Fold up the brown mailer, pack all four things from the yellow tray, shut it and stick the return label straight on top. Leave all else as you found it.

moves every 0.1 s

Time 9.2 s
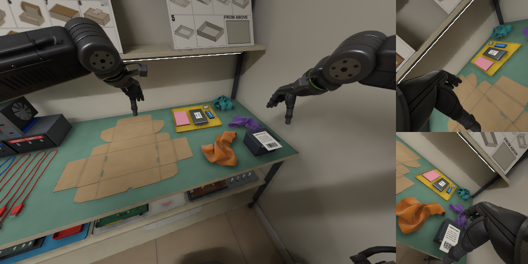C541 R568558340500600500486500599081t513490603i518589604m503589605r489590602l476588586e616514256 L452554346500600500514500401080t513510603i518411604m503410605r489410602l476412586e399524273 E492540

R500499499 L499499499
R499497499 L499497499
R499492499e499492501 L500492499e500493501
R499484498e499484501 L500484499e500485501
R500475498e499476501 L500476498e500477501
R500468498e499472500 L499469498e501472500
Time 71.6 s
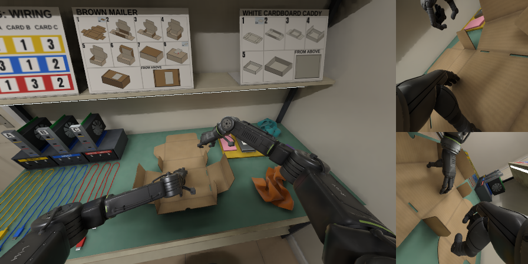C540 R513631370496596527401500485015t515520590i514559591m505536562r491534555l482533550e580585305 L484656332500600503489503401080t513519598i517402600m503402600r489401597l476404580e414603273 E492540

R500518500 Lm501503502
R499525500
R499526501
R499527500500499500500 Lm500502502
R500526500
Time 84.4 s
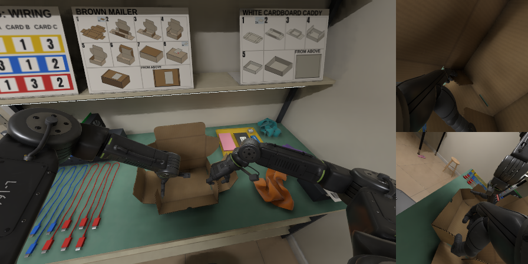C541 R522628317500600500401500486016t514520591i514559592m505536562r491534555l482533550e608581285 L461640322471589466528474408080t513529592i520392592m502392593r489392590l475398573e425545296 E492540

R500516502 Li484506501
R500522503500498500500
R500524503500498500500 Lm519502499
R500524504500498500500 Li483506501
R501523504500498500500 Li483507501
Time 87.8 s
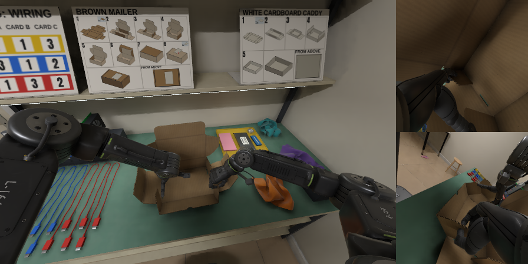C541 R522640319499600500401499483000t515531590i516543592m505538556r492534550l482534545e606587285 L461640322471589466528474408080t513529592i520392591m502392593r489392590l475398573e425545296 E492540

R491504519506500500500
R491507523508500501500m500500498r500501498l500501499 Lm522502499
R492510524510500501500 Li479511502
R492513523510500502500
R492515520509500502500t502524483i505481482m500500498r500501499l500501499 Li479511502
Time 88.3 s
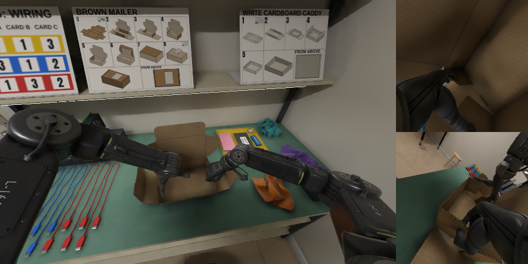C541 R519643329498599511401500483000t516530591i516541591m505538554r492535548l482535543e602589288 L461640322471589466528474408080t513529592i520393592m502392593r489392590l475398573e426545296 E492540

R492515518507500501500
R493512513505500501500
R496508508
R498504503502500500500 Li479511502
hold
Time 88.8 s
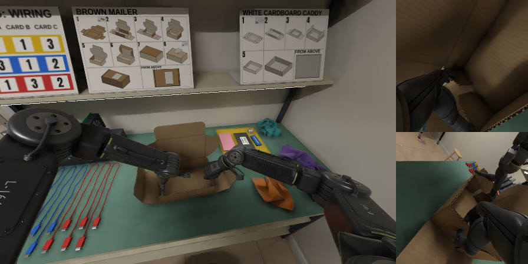C541 R517646333497599516402500483000t515530591i516541591m505538552r492535547l481536543e599591289 L461640322471589466528474408080t513529592i520393592m502392594r489392590l475398573e425545296 E492540

hold
Li479511503
hold
L500504498500499501500
L501506498504498502500
L502508497506497503500
L503508498507497503500
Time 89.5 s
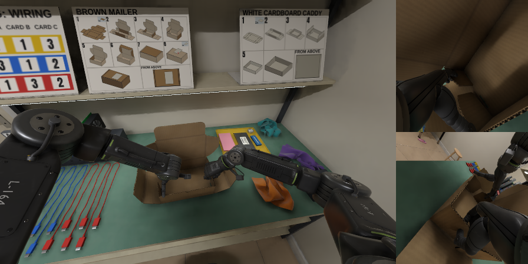C541 R517646333497599516402500483000t515530591i516541591m505538552r492535547l481536543e599591289 L462641322470591470531479407080t513529592i519393593m502392594r489392590l475398573e427546297 E492540

L502507498505498502500i479510501
Lm521502498
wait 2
Li480509500m521503497
Lm521503498
Rt501513492i502489492
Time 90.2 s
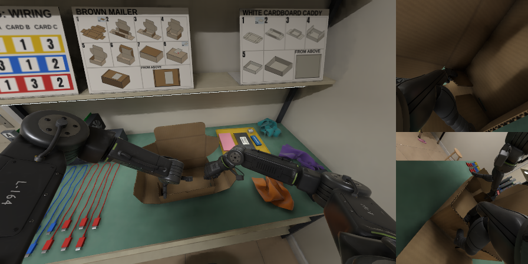C541 R517646333497599516402500483000t515530591i516541591m505538552r492535547l481536543e599591289 L462642323470592475533485407080t512529591i519394592m502392593r489392590l475398573e428547297 E492540

Rt500500501i500499500
Rt500499500i500501500 Lt502499500i479509501
R499501500t500498500i499502501
Rt500498499i499503500 Lt502499501
Rt500497500i500503501 Lt501496504i492502501m508500500r500504503l501502503
Rt500492500i499511500m500500503r500500502l501498502 Lt501494505i496501501m503500501
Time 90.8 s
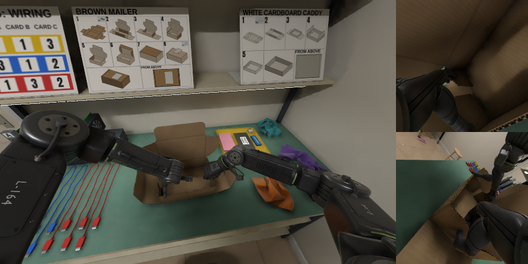C541 R517647333497599516402500483002t515527591i516544592m505538552r492535547l481536543e599591289 L462642322470592475533485407080t512529591i519393592m502392592r489393591l475398574e428547297 E492540

Rt499489500i498515500m500499505r500499503l500499502 Li498501501m502501501
Rt499493499m500498509r500499506l500499503 Lt501495503
Rt499498499m500499511l500499502
Rt500502500m500500511l501498503
Rm500501510r500500502l501499503
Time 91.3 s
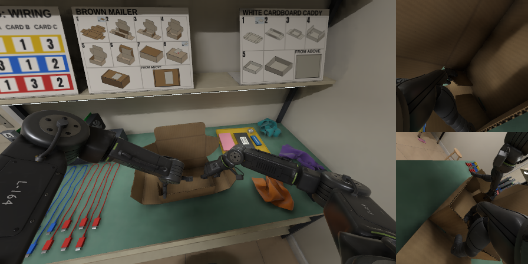C541 R517646334497599517401500483016t514519590i514559592m505536559r492534553l482533546e599591289 L462642322470592474533484407080t512527592i520393592m500392593r489396593l476400576e428547297 E492540

Rt500501500m500501509r500500502l501499502
Rm500502508
R500497498r500500501l500500501
R500485498l500500501 Lt501496502i498502501m503502501r500501501l500501501
R501473499m500501505
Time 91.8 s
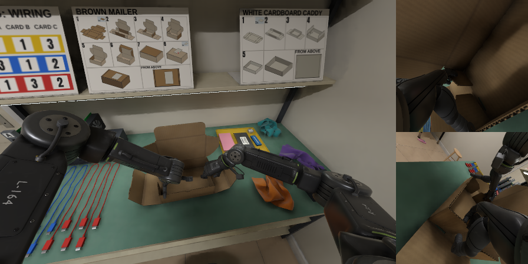C541 R517644333497599516401500483016t514520590i514559592m505537567r492534555l482532549e599590289 L462642322470592474533484407080t511527592i520393592m500392593r489396594l476400576e428547297 E492540

R502463500500500501500m500499502l500500501 Lt501496503
R506459501498500502500m500498498
R514458504495501505500m500498497
R523459507492501508500m500500498
R532461510490501511500m500500496e518482492
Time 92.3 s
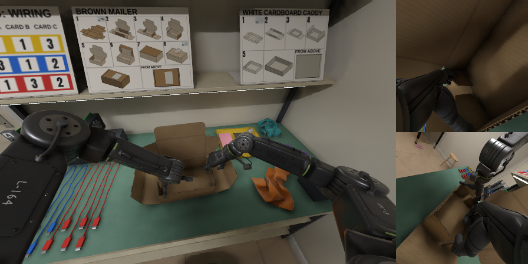C541 R521628334493599512401495484015t514520590i514559592m505536566r492534555l482532550e604584289 L463642322470592474533484407080t511527593i520393592m500392593r489397594l476401577e428547297 E492540

R537463511488502512500m500501496
R540464512487502513500 Lt502497502
R534471510489502511500 Lt502498501i498501501m503501501
R521481506493501508500 Lt502499501
Li498500500
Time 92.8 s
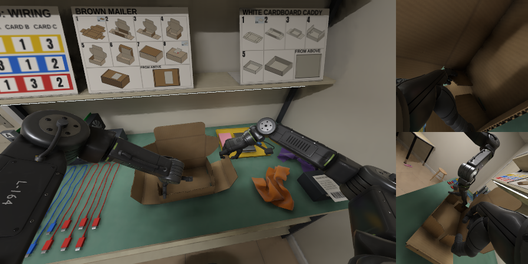C541 R535615338477597498403477488015t514520590i514559592m505537562r492534555l482532550e610579285 L462642322470592474533484407080t511528592i520392592m500392593r489397594l476401577e428547297 E492540

Lt501499501m504501501
hold
R499500500 Lm504501501
hold
Rt500496504i500506502m500501504r500500501 Lt501500500
Rt500482512i500523506m499510521r499501513l500499504
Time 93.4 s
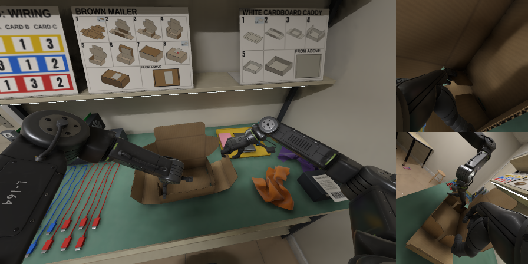C541 R535614339475597496404475489019t514518593i514563594m505537565r492534556l482532550e610579285 L462642322470592474533484407080t511528593i520392591m500391593r489397594l476401577e428547297 E492540

Rt500466510i502540502m498539534r497519535l499506525
Rt499458498i504540496m498566525r496555538l495535538
Rt497465488m499564507r497575518l490566521
Rt498481488i503513493r500559498l492566495
Rt500493493i501506497l497538485
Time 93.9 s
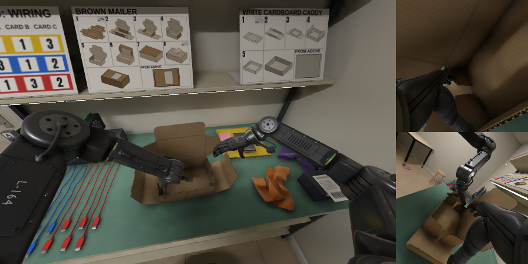C541 R535614339475597496404475489081t512470591i518608591m503609592r489607591l473597578e610579285 L462642322470592474533484407080t511528592i520392591m500391593r489397594l476401577e428547297 E492540

Rt501498497r501508495l501513489
R502502500500500501500t501501501i500498502m500497503r501497503l503498503
R516512502499501506500t500507506i500491507m500490507r500490508l503490509
R532524505499502513500t500511508i500487509m500487509r500488509l502489509
R544533507498503518500t500511508i500488509m500487509r500487508l500489508
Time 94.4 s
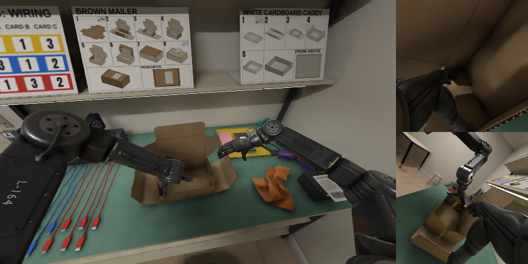C541 R541619340467594496406467490081t513477596i518600597m503600599r489600597l477592582e611580283 L462642322470592474533484407080t511528592i520392591m500391593r489397594l476401577e428547297 E492540

R546535508499503519500i500488508m500488508r500487507l500490507
R533526505499502513500t500504503i500488507m500488505r500488504l500491506
R517514502500501507500t500504502i500485504m500487502r500489502 Lm503501501
R505505500t500506502i500487502m500488500r500489500l500494503 Lt502500500
Rt500509504i500491501m500488500r500487500l500491503
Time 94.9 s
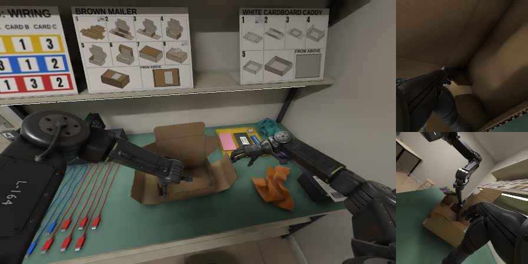C541 R551627342453588496412453492081t513487602i518580605m503581605r489581602l476580590e611586278 L462642322470592474533484407080t511528592i520392591m500391592r489397594l476401577e428547297 E492540

Rt500511503i500490500m500487500r500487500l500490503
Rt500510502i500495500m500495500r500494500l501497501 Lt501498501
Rt500508501i500496500m500495500r500496500l500497500 Lt501497502i498502501
Rt500510500i500496500m500497500 Lt501496503m503502501
Rt500507500i500499500m501500500l500498500 Lt501494504i498503502m503503501
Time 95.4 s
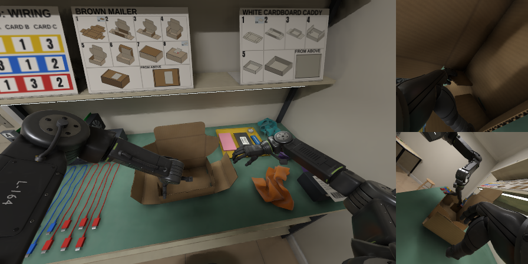C541 R551627342453588496412453492060t513500604i518573605m503571605r489571602l477572592e611586279 L462642322470592474533484407080t511528592i520392591m500391592r489397594l476401577e428547297 E492540

Rt500513501i500493500m500497500
Rt500501500i500499500m500499500
Rt500504500i500499500 Lt502495503
Rt500514498i500493499m500496499 L499502498t502496502i498502501m503501501r500499499l500499499
Rt500499500i500501500m500501500 L499502497t502499500i498500500m503500500r500496497l499497497
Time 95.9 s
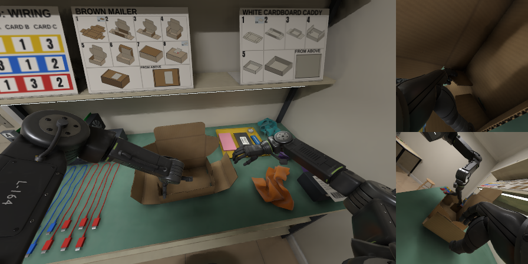C541 R551627342453588496412453492040t513514604i518566605m503568605r489570602l477572592e611586279 L462642322470592474533484407080t511528592i520393592m500392593r489397594l476401576e428547297 E492540

Rt500499500i500501500m500501500r500499500 Lt502502499i498499500m503499500r500494495l499495495
Rt500494500i500504500 L499501497t502502499i498499500m503499500r500494496l499496495
L499501498i498500499
Lt502501500i497501500m504500501
Lt502501500
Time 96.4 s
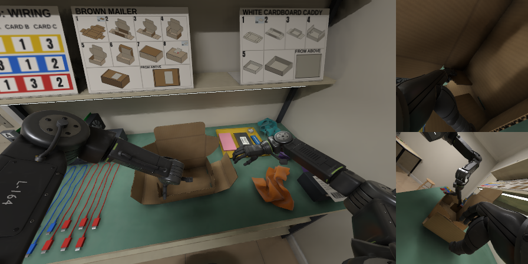C541 R552627342453588496412453492048t513509604i518569605m503570605r489570602l477572592e611586278 L462642322470592474532484407080t511531590i520391590m500389591r489390590l475398573e428547297 E492540

Lt503500500m505501501
Lt501500500i496501501m506502501
Lm506503501
R499503499 Lt502500500i495502501m507503501
R499512499500500501500 Lt502499500m507503501
R499523499500500502500 Li494502500m508503501
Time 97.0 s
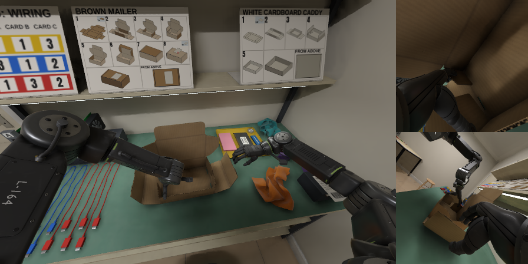C541 R552627342453588496412453492048t513509604i518569605m503570605r489570602l477572592e611586278 L462642322470592474532484407080t512531590i520391591m501390591r489390590l475398573e428547297 E492540

R499530499 Lt503499501
R499532499500501502500e489513504 Lm508502501
R498533499500501502500 Li493502501m509502501
R496529498500501503500 Lt503499501
R489519497500500503500 L499501499500500501500t503499501i492503501m509502501
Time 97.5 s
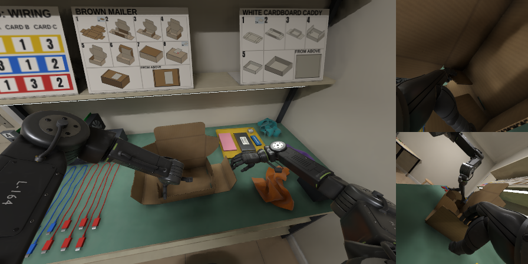C541 R551640342450586496414449493048t513509604i518569605m503570605r489570602l477572592e606592280 L462642322470592474532484407080t512530590i520391590m501391591r489390589l475397573e428547297 E492540

R482507496500500504500 Li492503501m510502501
R476499495500500504500i500491501 Li491503502m510502502
R474492495500500505500i500488501
R473488494499500506500i500488501 Li490503502
R473487494499500508500i500491500 Lt503499502i490503501m511502501
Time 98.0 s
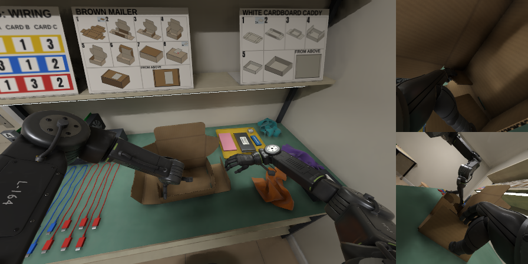C541 R542640340442582495419442493048t513509604i518568605m503570605r489570602l477572592e604595279 L462642322469592474532484407080t512530590i520391591m502391592r489390589l475397572e428547297 E492540

R472488494499500508500 Li489503501
R471490494500500507500e495506501 Lt503498502
R470492494500500506500i500501500e494506501 Li489504501m512502500
R470495493500500505500e493506502 Li488504501
R469498493i500503500 Li488504500
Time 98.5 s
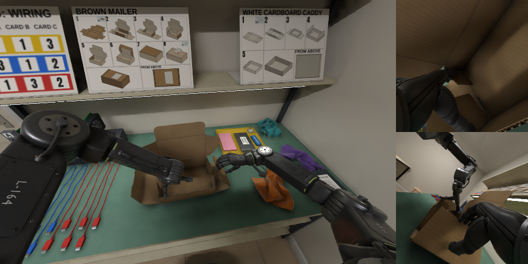C541 R532636338435576494424435494046t513509604i518565605m503570605r489570602l477572592e602598279 L462642322470592474532484407080t513530590i520391591m502390592r489390589l475397572e428547297 E492540

R469500493500500500500i500503500 L499502498t503499501i487504501m513503501
R467502493501499495500i500504500 Li487505501m513503501
R467505493501498490500t500503500
R472509494501497484500t500503500 Li486505501m514503500
R478512496502497481500r500501500
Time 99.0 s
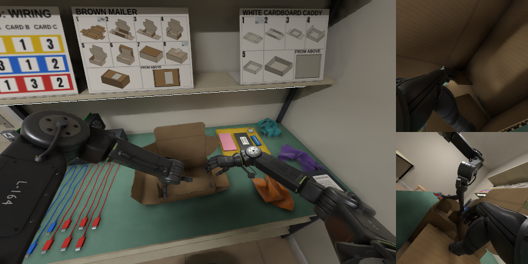C541 R518638336442581494419442492048t512509604i518569605m503570605r489570602l477572592e599599282 L462642322470592474533484407080t513530590i520391591m502391592r489390589l475397572e428547297 E492540

R484516497503498479500t500502500 Lt503498501i485505501
R489520498503499478500t500501501 Lm514502500
R492522498503500477500e493487517 Li484505501
R494520499503501479500t501500501 Lm515502500
R496513499502501486500 Li484506501
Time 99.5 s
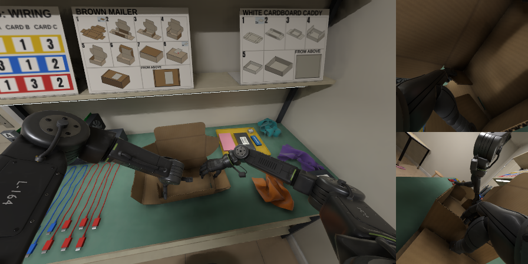C541 R514646335467594495406467489047t512510605i518569605m503570605r489570602l477572592e597594288 L463642322470592474532484407080t513531589i520391591m502391592r489390589l475396572e428547297 E492540

Li483506501
Lt502497503m516502500
hold
Rt500500499 Li482506501
Rt500499499i500499500m500499500r500499500l500499500 Lt502497503i482507501m517502500
R500501499500499500500t500504499i500495500m500495500r500495500l500495500
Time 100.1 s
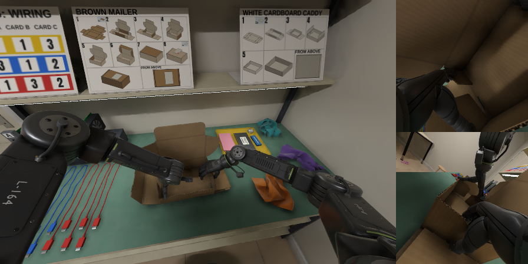C541 R514648335476597497404476489047t513510604i518569605m503570605r489570602l477572592e596593290 L463642322470592474532484407080t513530590i520391590m502391592r489390589l475396572e428547297 E492540

R501501499t500505500 Li481507502
R503502500501499499500i500495500m500495500r500495500l500495500
R503502500t500504500i500495500m500495500r500495500l500495500 Li480508502
R504502500500499499500t500504500i500495500m500496500r500495500l500495500 Li480508501m518503500
R504502499500499499500t500503500i500495500m500496500r500495500l500495500 Lm518503499
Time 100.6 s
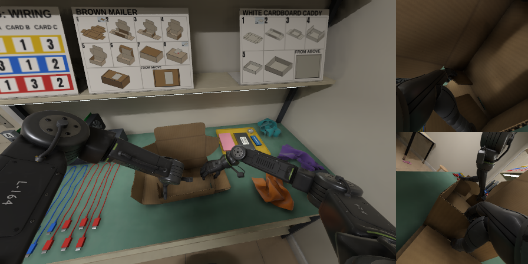C541 R515649335477597497403477488033t513516604i518561605m503562605r489562602l477563592e596593290 L463642322470592474532484407080t513530590i520391591m502391592r489390589l475396572e428547297 E492540

R504502499500499499500t500503500i500495500m500496500r500495500l500495500 Li479508500
R504502499500499499500t500503500i500495500m500496500r500495500l500495500
R503501499500499499500t500503500i500495500m500496500r500495500l500495500 Lt503497502i478508500m518502499
R503501500500499499500i500495500m500496500r500495500l500495500 Lm519502499
R503501500500499499500t501502501i500495500m500496500r500495500l500495500
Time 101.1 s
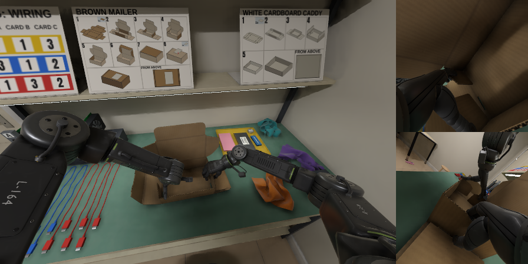C541 R517649335478598497403478486020t512522604i518554605m503556605r489555602l476556592e597593290 L463642322470592474532484407080t513530590i520391591m502391592r489390589l475396572e428547297 E492540

R504502500500499499500t500502501i500495500m500496500r500495500l500495500 Li478509501m519502499
Rt500502501i500495500m500496500r500495500l500495500 Lt502496503
R502501499t500503500i500495500m500496500r500495500l501495500
Rt500504500i500495500m500496500r500495500l501494500 Lm520502499
Rt500504500i500494500m500495500r500495500l500495500
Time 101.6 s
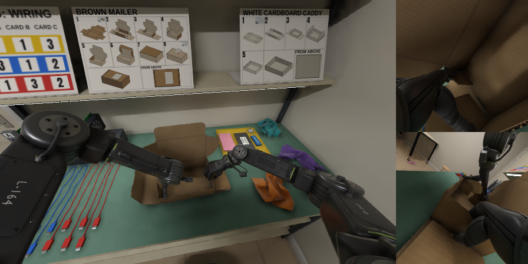C541 R518650335479598496403479486008t512528604i518547606m503550605r489547602l477548592e597593289 L463642322470592474532484407080t513530590i520391591m502391592r489390589l475396572e428547297 E492540

Rt500504500m500495500r500495500l500496500
Rt500504500m500495500
Rt501500500m500495500
Rm500499500 Lm521502498
Rt500499500i500499500m500502500r500501500
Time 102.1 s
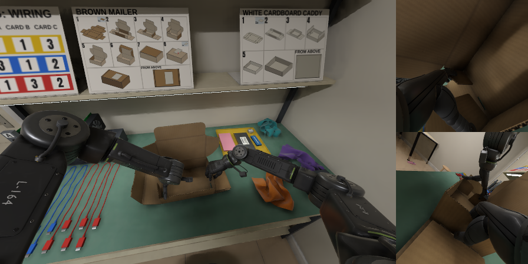C541 R518650335479598496403479486001t512530604i518543606m503543605r489542602l477544592e597593289 L463642322470592474532484407080t513530590i520391591m502391592r489390589l475396572e428547297 E492540

Ri500501500m500503500r500502500l500501500
Rt500498500i500502500m500504500r500503500l500502500 Li478510501
Rt500497500i500505501m500504500r500503500l500503500 Lm521503498
Rt500496500i500505500m500504500r500504500l500504500
Rt500492500i500512499m500507500r500508500l500508500 Lt502496504
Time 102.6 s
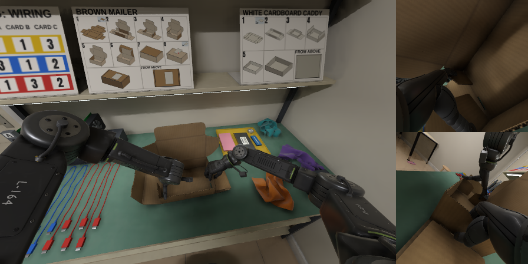C541 R518650335479598496403479486006t512528604i517545606m503550605r489547602l477548592e597593289 L463642322470592474532484407080t513530590i520391590m502391592r489390589l475396572e428547297 E492540

Rt500487500i500518498m500509500r500512500l500512500
Rt500486500i500513499m500507500r500509500 Lm521502499
Rt501487500i500506500r500506500l500507500 Li478510502
Lm521502499
Ri500498500
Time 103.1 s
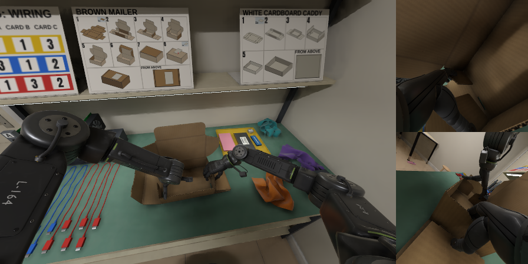C541 R518650335479598496403479486031t513515604i517559606m503558605r489558602l477560592e597593289 L463642322470592474533484407080t512530590i520391591m502391592r489390589l475396572e428547297 E492540

R499497499t500497501
R499489499 Lm521502498
R500480499t500500501 Li479511502
R500473499t500501501
R499470499t500503501 L499501499t503496503
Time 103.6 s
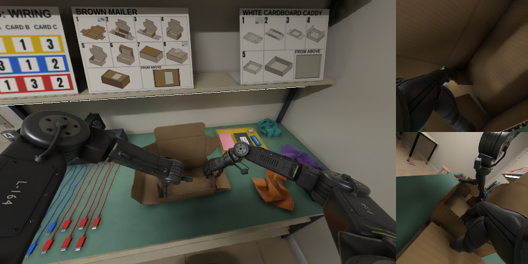C541 R518643335479598497403479486032t513513605i517558605m503558605r489558602l477560592e598591289 L463642322470592474533484407080t512530590i520391591m502391592r489390589l475396572e428547297 E492540

R499468500t500504500
R499467499t500504500
R499465499t500504500e506484505 L499501499501500502500
R500463499t500503500
R500462499
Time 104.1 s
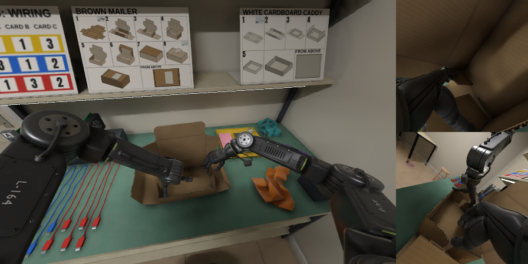C541 R518630335479598497403479486027t513518605i517558605m503558605r489558602l477560592e602584291 L463642322470592474533484407080t513530590i520391591m502391592r489390589l475396572e428547297 E492540

R500465499t500502499 L499501499
R499476499t500503500
R499487499t500502500
hold
hold
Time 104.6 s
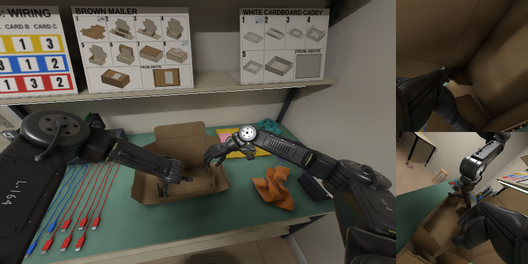C541 R518621335479598496403479486024t513521605i517558605m503558605r489558602l477560592e603581291 L463642322470592474533485407080t513530590i520391591m502391592r489390589l475396572e428547297 E492540

Lt503496503
Rm500501500
R505500501500500505500t500494500i500506500m500506500r500506500l500506500 L499502499501501501500i478511503m521501498
R513501502499500513500t500488500i500512500m500512500r500512500l500511500 L499502498502500501500
R521502504498501519500t500484500i500516500m500516500r500513501l500515499 L499502498502500502500
R525503505497501522500t500482500i500517500m500517500r500516500l500515497 L499502499502500502500
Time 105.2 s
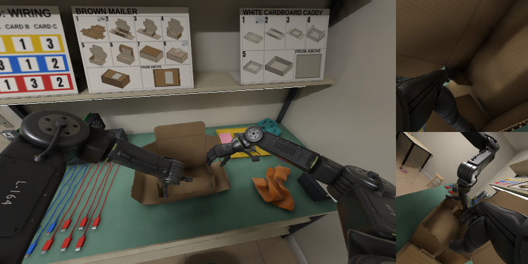C541 R522621336465594495407465486051t513508605i518571606m503571605r489570603l476574592e605583288 L463642322470592475533485407080t512530590i520392592m503390592r489390589l475396572e428547297 E492540

R525503505497502523500t500482499i500515500m500518500r500517500l500514495 Lt503495503i478510502
R525503505497502524500t500485498i500512499m500515499r500516499l500512495 L499502499
R524504505497502524500i500508499m500509500 Li479510501
R524506505497501524500i500505499l500503499e496518490
R521514504498501521500m500501500l500501500e492519494
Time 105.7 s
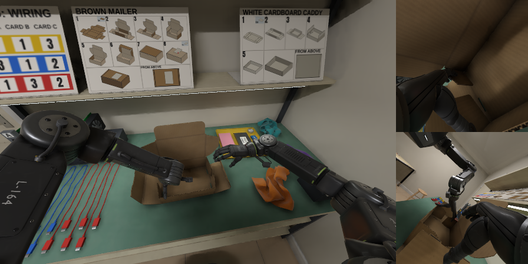C541 R531622338438578492422438490081t513491603i518588605m503589605r489588602l476587586e607590281 L462642322470592476532486406080t512531589i520392592m503391592r489390589l475396572e428547297 E492540

R517523503498501517500e488520497
R510530501499501512500e485520500 Li479510501m521502497
R505533500
R501534500
R499534499
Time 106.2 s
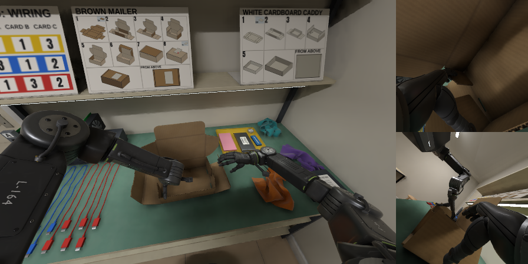C541 R535635339426566492434425492081t513490603i518588605m503589605r489589602l476587586e602598280 L462642322470592476533486406080t512531589i520392591m503391592r489390589l475396572e428547297 E492540

R495530498
R490524497500500499500 Li478510501
R484517496 Lt504495505m521501498
R480511495
R479503495 Li478509502m521501498
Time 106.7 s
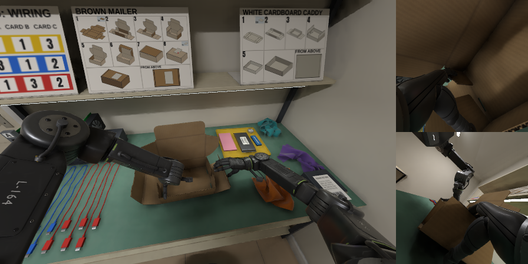C541 R530643338426567492434426492081t513490603i518588605m503589605r489589602l476587586e596603281 L463642322470592475533486407080t512531589i520391591m503391592r489390589l475396572e428547297 E492540

R479497495 Lt505495504
R481489495500500499500
R482483496500500498500t500503501e506494501
R480481495500500497500t501505502e507491502
R478482495500500495500t501507502i500497501m500498500r500498500l500499501 Li479510501
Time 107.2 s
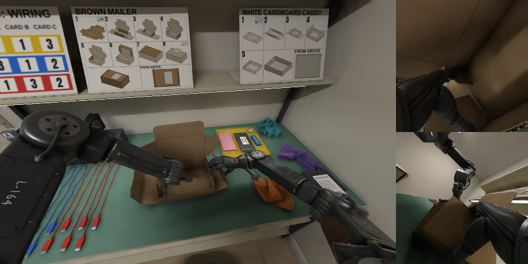C541 R524639337428569492431428492081t512485601i518590604m503589605r489589602l476587586e597601281 L462642322470592475533486407080t512531590i520391591m503390592r489390589l475396572e427547297 E492540

R476484495501500493500t501517504i500493502m500496500r500495500l500501499 Lt506495504
R474487495501500491500t502527506i500489503m500494501
R472490494501500488500t501524505m500495501l500499501
R471494494501500486500t501516504i500496502m500499501l499498501 Lt506495504
R476497495501500488500t501511503i499499501m500502500
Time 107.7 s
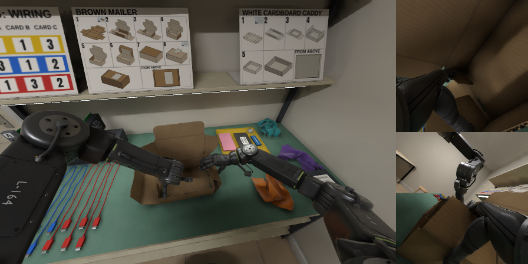C541 R515634335440580493421440490081t512487602i518587605m503583606r489584602l477588586e599597284 L462642322470592475533486407080t512531589i520391591m503390592r489390589l475396572e428548297 E492540

Rt501509503i499499501m500503500l498500500 Li479511502
Rt502510503i499495501l498503498 Lt506495504
Rt503513504i500495502
hold
Rt502516504m500499499l501501499 Lm521502498
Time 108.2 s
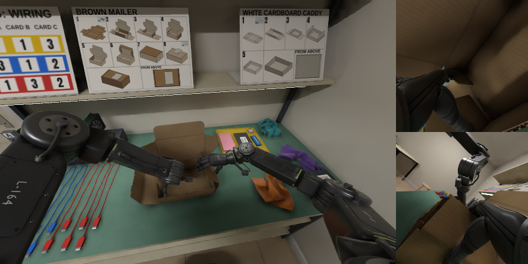C541 R512634335445584494417445490081t512485602i518589604m503586606r489584602l475590584e599595286 L462642322470592475533486407080t512531589i520391591m503391592r489390589l475396572e428547297 E492540

R499502499t502523505i499492502m500497500l501500500
R502507500500500499500t502537504i499484504m500493500
R505512500501500496500t503549501i499477504m500490501l500499501
R505517500501500493500t503549500m500492500
R503522500501500490500t503553499i499471502m500490499r500495500 Lt506494504
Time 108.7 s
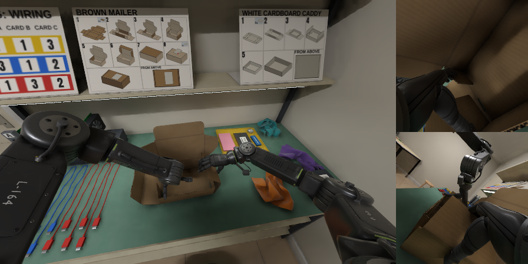C540 R514636336451587495413451489077t512491603i518587605m503575606r489584602l476590584e599594286 L462642323470592475533486407080t512531589i520391591m503391592r489390589l475396572e428548297 E492540

R498527499501500487500t503552498r500494500l500499501 Li479511503
R494531498501500484500
R491532498501500483500e489496514
R491529498501500484500t504548497r500493501l499495503
R492522498501500489500
